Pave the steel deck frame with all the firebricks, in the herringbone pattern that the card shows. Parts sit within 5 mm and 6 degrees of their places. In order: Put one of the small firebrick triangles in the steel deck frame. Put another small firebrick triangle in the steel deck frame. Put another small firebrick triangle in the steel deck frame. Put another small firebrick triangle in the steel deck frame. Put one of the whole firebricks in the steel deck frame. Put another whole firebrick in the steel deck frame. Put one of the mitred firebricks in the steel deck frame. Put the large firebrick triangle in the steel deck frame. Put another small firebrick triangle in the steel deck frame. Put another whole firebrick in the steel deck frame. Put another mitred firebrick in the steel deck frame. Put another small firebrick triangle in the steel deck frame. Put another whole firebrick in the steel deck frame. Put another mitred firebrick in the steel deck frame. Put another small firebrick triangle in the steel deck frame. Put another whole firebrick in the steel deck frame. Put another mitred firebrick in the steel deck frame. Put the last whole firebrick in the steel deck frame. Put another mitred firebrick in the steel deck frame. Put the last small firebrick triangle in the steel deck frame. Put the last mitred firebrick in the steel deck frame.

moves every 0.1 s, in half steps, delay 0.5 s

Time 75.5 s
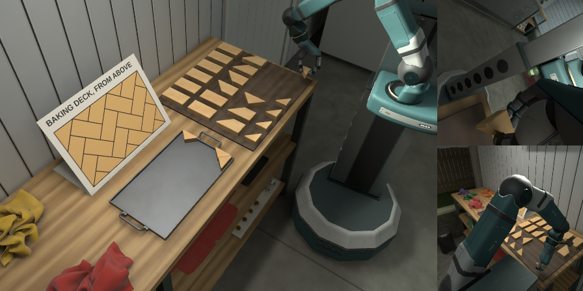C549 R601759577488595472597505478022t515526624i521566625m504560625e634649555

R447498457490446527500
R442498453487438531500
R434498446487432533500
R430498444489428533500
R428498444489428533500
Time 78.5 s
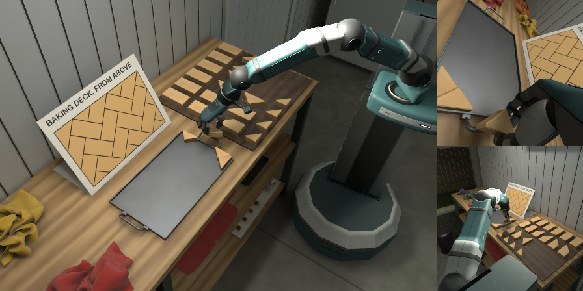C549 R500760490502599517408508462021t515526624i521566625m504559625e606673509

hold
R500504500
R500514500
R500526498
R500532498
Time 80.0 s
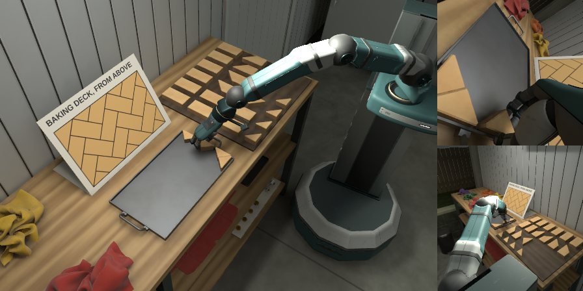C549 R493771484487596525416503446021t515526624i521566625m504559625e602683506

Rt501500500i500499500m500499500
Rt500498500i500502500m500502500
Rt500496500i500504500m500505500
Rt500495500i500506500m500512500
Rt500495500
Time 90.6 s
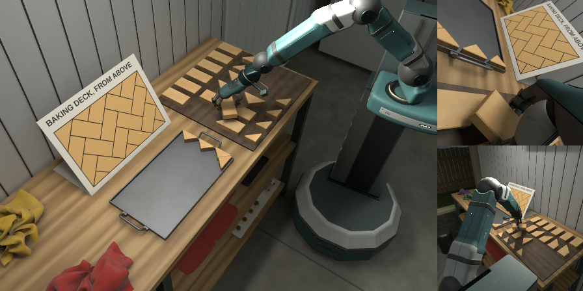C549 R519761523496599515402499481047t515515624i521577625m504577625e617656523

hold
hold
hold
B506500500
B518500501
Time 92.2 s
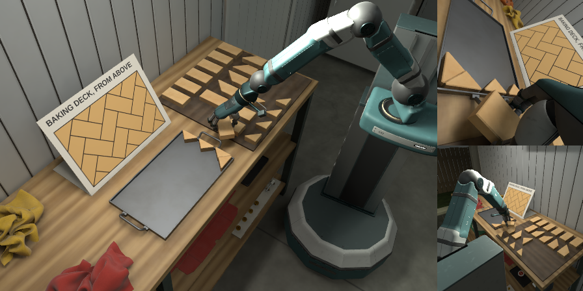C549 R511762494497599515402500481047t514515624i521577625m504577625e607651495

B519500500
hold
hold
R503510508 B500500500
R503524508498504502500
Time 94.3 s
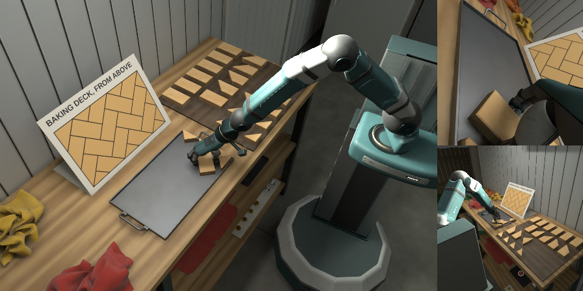C549 R495773465497599515402499483047t514515624i521577625m505577625e585656465

Rt500498500i500503500m500503500
hold
R500500500500500498500
R498496500501500492500
R496492500499500484500t501501500
R494488500498502474500
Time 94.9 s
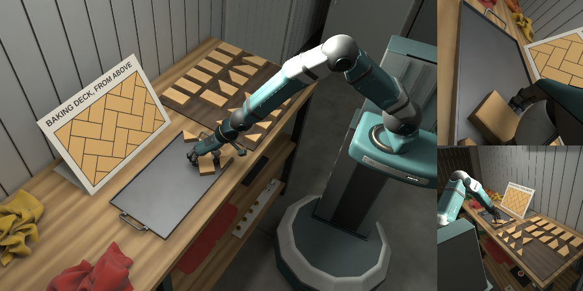C549 R495773465497599515402499483057t514510624i521582625m504583626e585656465

R494486500497504468500
R496486500498504472500
R504490498499502482500
R514496501
R520498504500500498500
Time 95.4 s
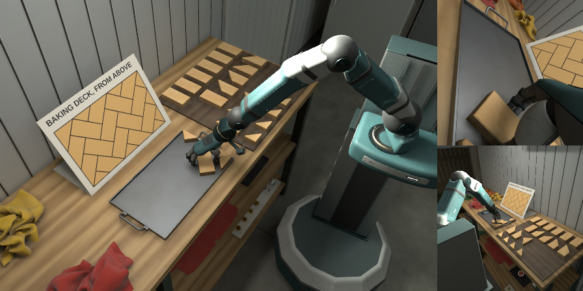C549 R495772465503599514402505483059t515510624i521583625m504584625e585657465

R520500504
R518500503
R516500503
R512498503500502500500
hold
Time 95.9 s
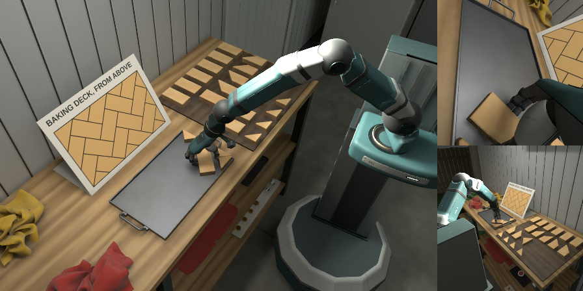C549 R497770465523597513404524485059t515510624i521584625m504584626e583659465

R502498500
R498486500i499499500m500498499
R494472501
R493462511500502500500
R494460526500504500500
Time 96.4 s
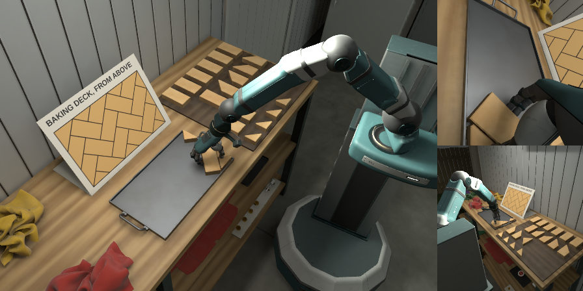C549 R501769465523597512404524485059t515510624i521584625m504584626e585656465

R493468536500506500500i501500500m500501501
R493478538500508500500
R496490526
hold
R500500502
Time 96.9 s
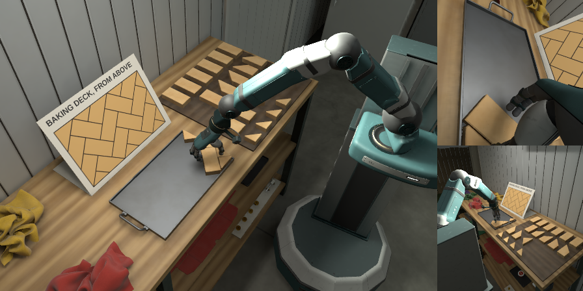C549 R500764466523597512404525486058t515510624i520584625m504583625e587655465

hold
R500500504t500494500i500506500m500505500
R498500520504496504500t500487500i500513500m500513500
R495498540507494511500
R493498566511492515500t500492500
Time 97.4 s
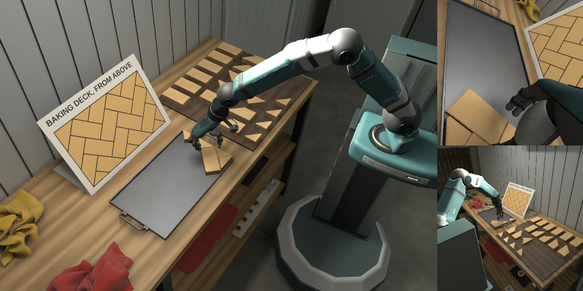C549 R499760473523597511404525490059t515510624i521584625m504584626e588653468

R487498587516488519500
R477500602520486522500
R468500614524488522500
R460500617524490520500
R454500617525492518500
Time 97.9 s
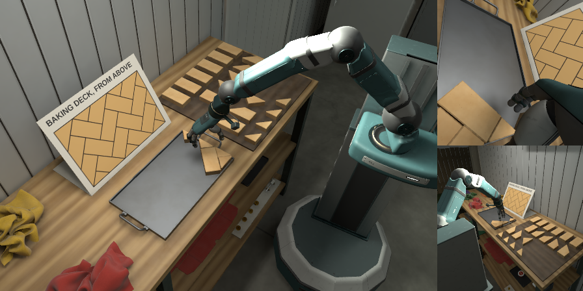C549 R498759479518597515403520488082t515499625i522596625m504596626e589653470

R446500614525492516500
R441500611523494514500
R437502609523494512500
R435502605521494510500
R438502597519496510500
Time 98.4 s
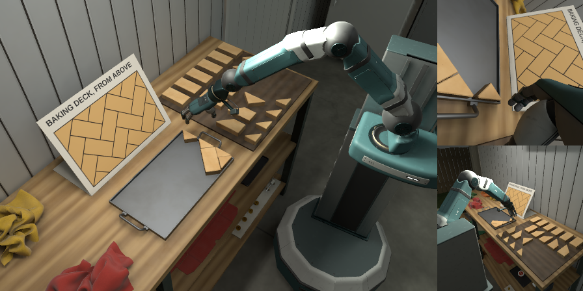C549 R489759508498594535402506480085t515497625i521596625m504597626e588655479

R443500586519496510500
R456500567515496507500
R470500544510498505500
R484500521
R496500506
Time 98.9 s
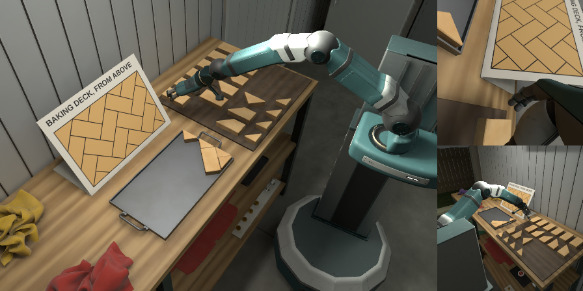C549 R473759538487584553403501475085t515497625i521596625m504597626e580670490

R500500500502500502500
hold
hold
R503512486500498500500
R506524474
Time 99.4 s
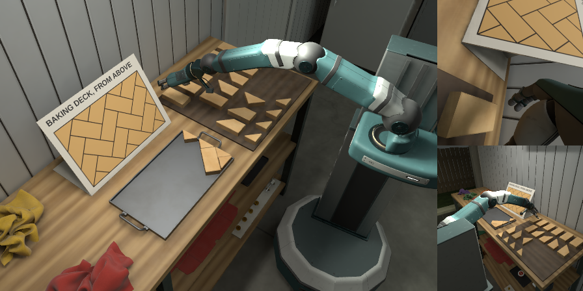C549 R464759551483578560404499474085t515497625i521596625m504597626e576684496

R506534474500498500500
R505538484500498500500
R503540492
R500538496498500500500
R498526498492506497500
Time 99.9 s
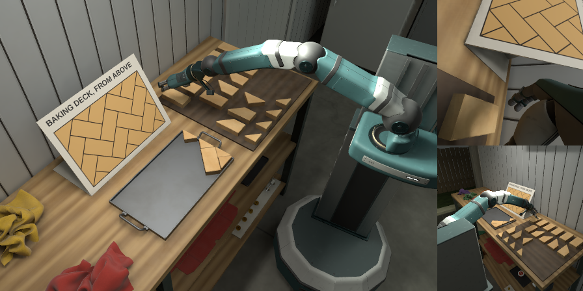C549 R465761549482578560404499473085t515497625i521596625m504597626e576683496

R496512500482512495500
R494506500471522492500
R490502499463530491500
R490500499460536495500t504502500
R490498499460540499500
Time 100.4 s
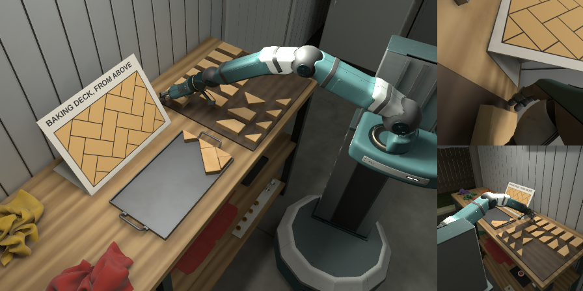C549 R466771546482578559404498472085t514496624i521596625m504597626e574686495

R490496499462542503500
R490498501463544505500t502502501m500499500
R494498503465544507500m500498500
R498500504467546509500
R500498506469546513500
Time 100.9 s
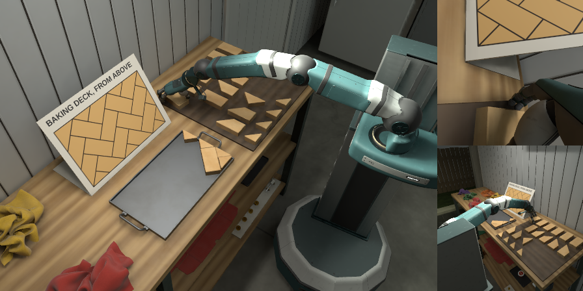C549 R464772545499594535400499497086t514496624i521596625m504598625e572696497

R500500506471546516500m499498500
R501500506472544518500
R503500506474540518500
R503498506481532514500
R504500504487520511500t500501500
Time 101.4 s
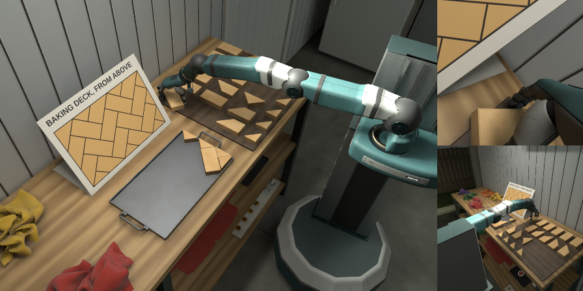C549 R462772544500600503408499538085t516497625i521596625m505598625e571711498

R502500502498502502500
R500500500509488493500
R498500500513480489500t499500500
R498498498513480489500
Rt499499500m500501500
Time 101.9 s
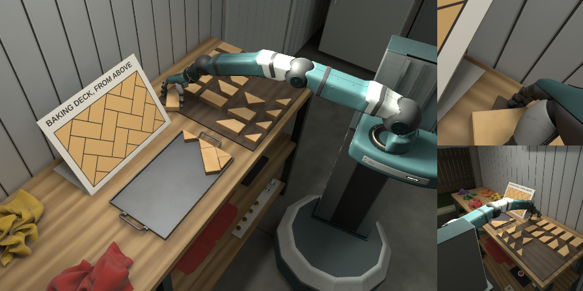C549 R462772544482597483427498568085t516497625i521596625m504597625e572701499

R500500500502496498500
hold
R500500500
R500498500500498500500t500505500i500494500m500494500
R498500498506492499500t500510500i500489500m500488500
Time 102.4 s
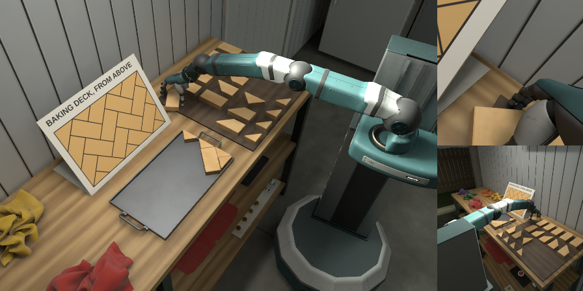C549 R462771544490599489419498559084t515497625i521596625m504596625e572704499

R498500498510484497500t500510500
R498500496519474494500t500502500m500495500
R500500496525466490500i499500500m501500500
R500500496529460488500t500507500i499495500m500498499
R500502494531458489500t501518499i499488499m500494499
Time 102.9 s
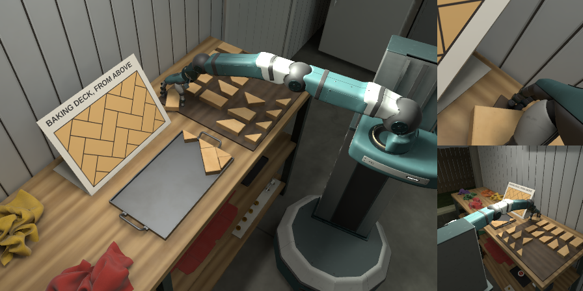C549 R462771545491599490418498557079t515500625i521593625m504594625e572705499

R500502494529460490500t501524498i500484499m500492499
R500500496527464490500t500499499i501499500m500499500
R500500498523470492500t499503499i500496500m500499500
R500500496514480495500t499507499i500494499m500498500
R500500498508490499500t500504500i500496500m500499500
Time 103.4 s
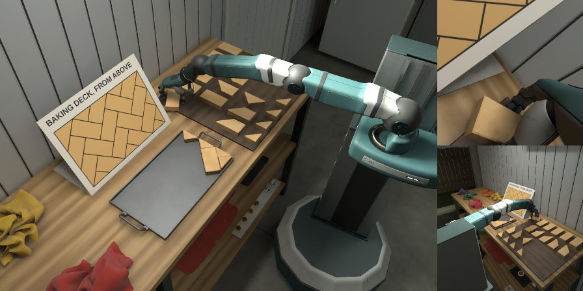C549 R462772544499600509405496531062t515508625i521583625m504586625e571707498

R500500498t500505500i500494500m500496500
Rt500503500i500495500
Rt500502500i500496500m500498500
Rt500503500i500495499m500498500
Rt500511499i500491499m500496500
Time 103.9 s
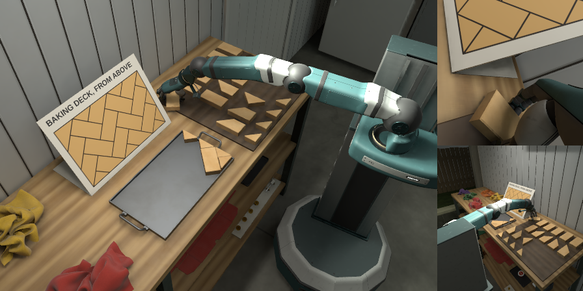C549 R462772544501596529400500504051t516514624i521579625m504582625e571705497

Rt501520497i500485498m500493499
Rt502524496i500484497m500492499
Rt502525495i500482496m500491498
R500494500
R500484500
R500466500i499483497
R502452500
R502450500
R500456500
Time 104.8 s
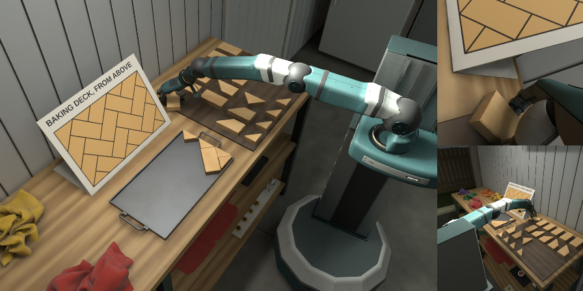C549 R462772544500595530400499503048t515515624i521577625m504579625e571704497

R500472500500500498500
R500488500
hold
hold
R511498491
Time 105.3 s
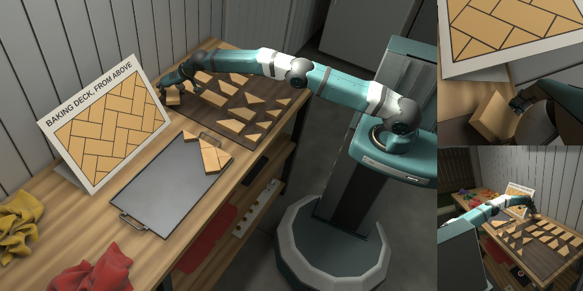C549 R462763544500595530400499503048t516515624i521577626m504579625e571699497

R524498478500498500500
R539496463
R554498450500496500500
R570498436500496500500
R583498425500494500500
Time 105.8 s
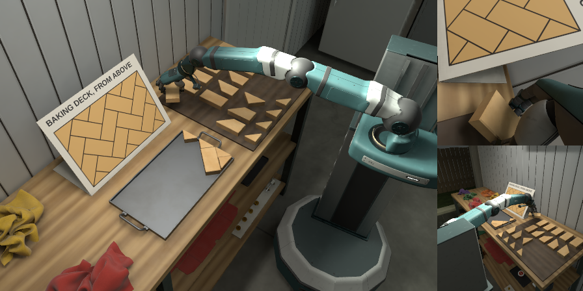C549 R462761544501596530400500503048t516515624i521577626m504579625e572699497

R589500419498494498500
R587502419498494498500
R576502430498494498500
R561500443500494498500
R544500457500496498500
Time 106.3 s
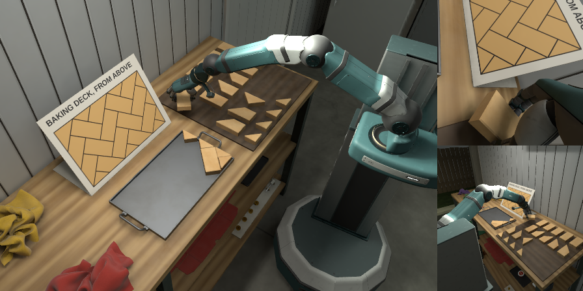C549 R476761531499595530400499500048t516515624i521577626m504579625e578674491

R530502472498498498500
R515500485
hold
hold
hold
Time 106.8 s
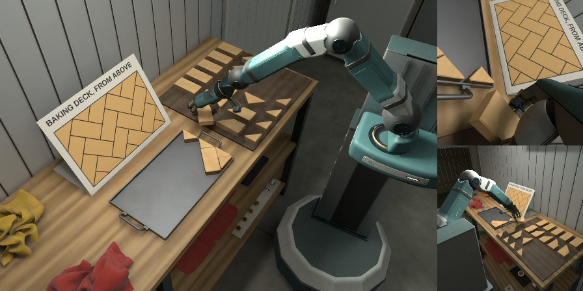C549 R495761513497595530400499494048t516515624i521577626m504579625e590655483

B504500500
B515500500
B530500500
B544500500
B553500500
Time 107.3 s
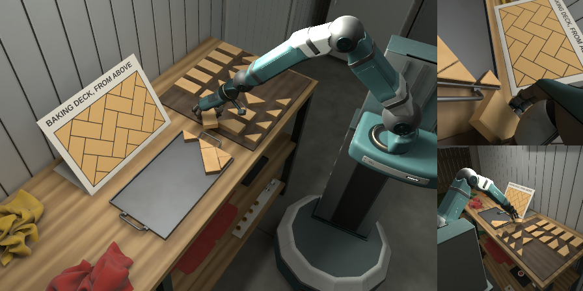C549 R498761510498596529400499493048t516515624i521577626m504579625e592652481

B557500499
B555500499
B549500499
B538500500
B523500500
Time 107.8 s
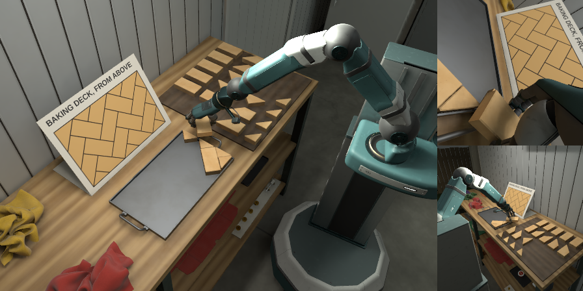C549 R491761497498596529400499493048t516515624i521577626m504579625e586652471

hold
hold
hold
hold
hold
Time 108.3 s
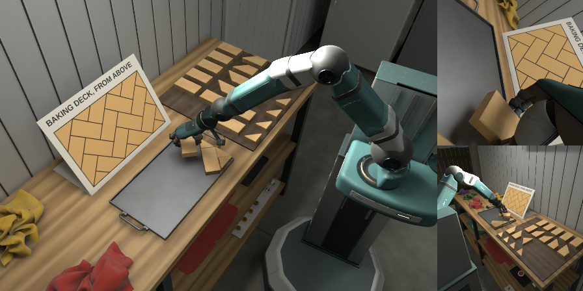C549 R479761475498596529400500494048t516515624i521577626m504579625e574652447

hold
R502512500
R504526500502498500500
R504532500
R502530500
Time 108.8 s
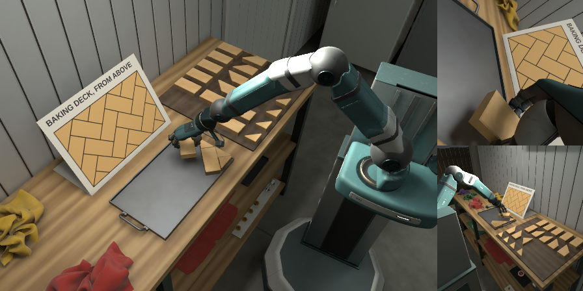C549 R479761475498596529400500494048t516515624i521577626m504579625e573652445

R502528500
R500526500
R500520500
R500514498
hold
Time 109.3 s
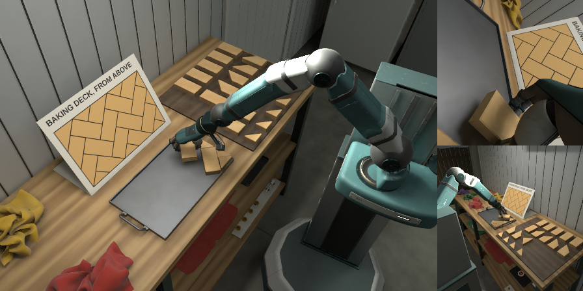C549 R480767475497595530400500493048t516515624i521577626m504579625e571654446

R500500500
hold
hold
Rt501518497i499486498m501493499
Rt500506500i500495500m500498500
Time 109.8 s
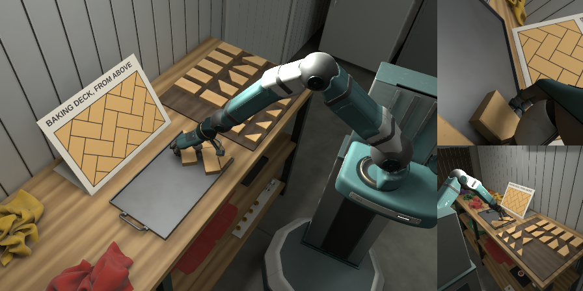C549 R480773475498596530400500493048t516515624i521577626m504579625e568658447

Rt500499500i500501500m500501500
R502500500t500497500i500503500m500503500
Rt500496500i500505500m500505500
Rt500495500i500506500m500506500
R500500500t499497500m500502500
Rt499499500i500502500
R500500500500500498500
R500496500499498492500m500499500
R496492502497498484500
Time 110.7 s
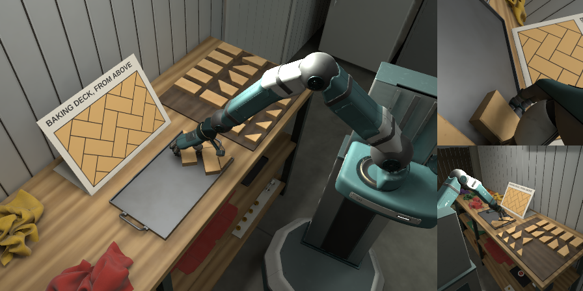C549 R480773475497595530400499493057t516511625i521581626m504583625e568658447

R492488501494496473500
R494486501495494467500
R498488498496494474500
R505490492497496484500
R512496495499498492500
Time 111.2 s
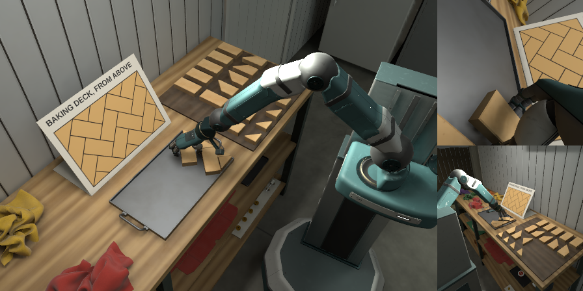C549 R480772475501596529400504492060t515510625i521584626m504584625e568658447

R520500502
R522500504500502500500
R520498504500504500500
R516500503i500499500
R512500503
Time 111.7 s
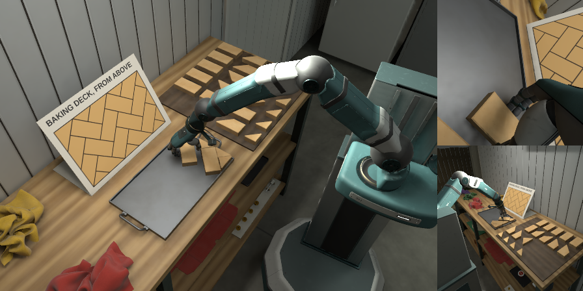C549 R480770474520595526404524487060t515510625i521584626m504584625e566661447

hold
R502498502
R498486500i500499499
R496472502
R495462514500502500500
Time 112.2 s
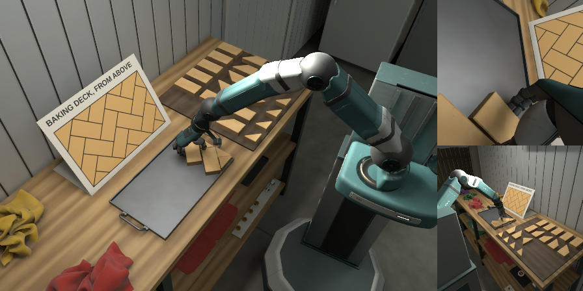C549 R485770475521595525404524489060t515510625i521585626m504585625e568658448

R494462526500504500500
R493468536500506500500
R493478538500506500500
R496490526
R499496510500502500500
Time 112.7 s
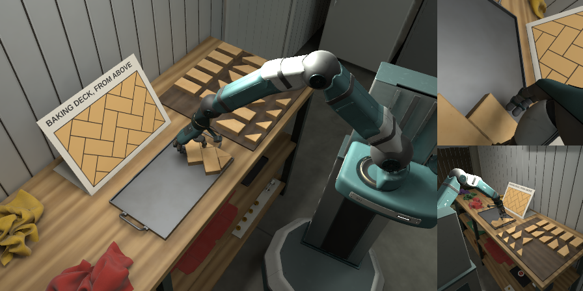C549 R485766476521594525404524489059t515510625i521584625m504584625e569657447

hold
hold
R498504482501498506500
R496510457501498512500
R494516427502496522500
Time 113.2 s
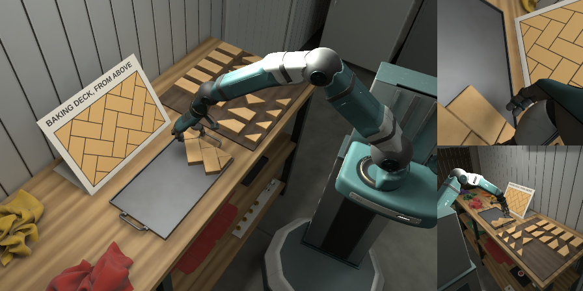C549 R484760483522594524403525493059t515510625i521584625m504584625e570656450

R492522407501494530500
R491524411502494528500
R494524429500494522500
R495532459499498514500
R498538482
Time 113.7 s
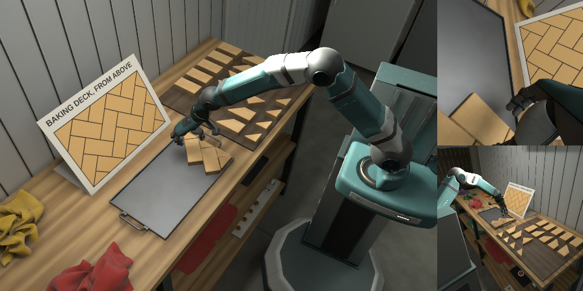C549 R483761477516596525402518492059t515510625i521584625m504584625e571655448

R498532498
R497518508
R499508510500502500500
R497502510
hold
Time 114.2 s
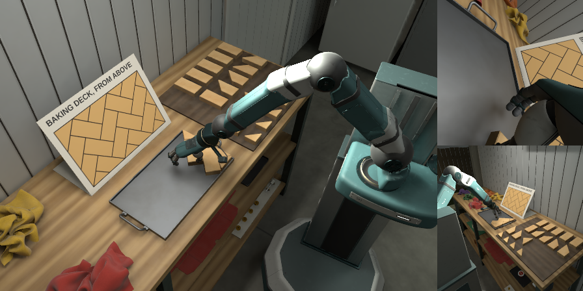C549 R480768460496596526401499488059t515509625i521584625m504584625e571653441

R500498502
R500486498
R500472496t498500500
R500462506t497500499
R498460522500504500500t499500500
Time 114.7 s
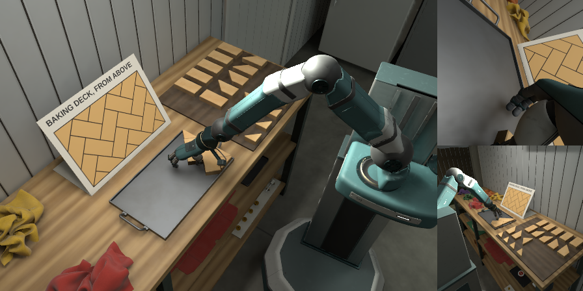C549 R480772462496596526401499489060t516509625i521584625m504584625e568656442

R495468536500506500500
R495480538500506500500
R498490524500504500500
hold
hold
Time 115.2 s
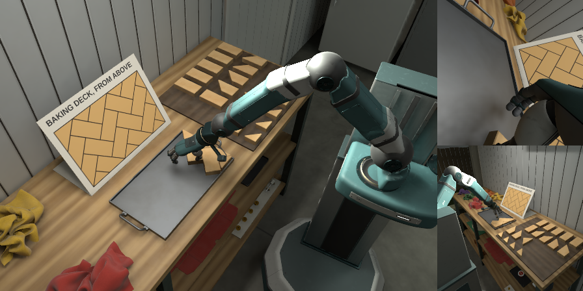C549 R480766463496596526401499490059t514509624i521584625m504584625e571653441

R500500502
hold
hold
R489498487500498500500t501499500i500502501m500502500
R476498472500494500500
R462498455500490500500
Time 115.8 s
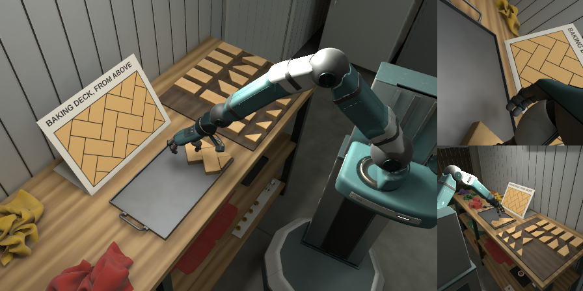C549 R479762469497596526400498494060t515509625i521584625m504584625e573652443

R452498446500488500500t500499500
R458498450500490500500
R469498463500494500500
R484498481
R495498492500498502500
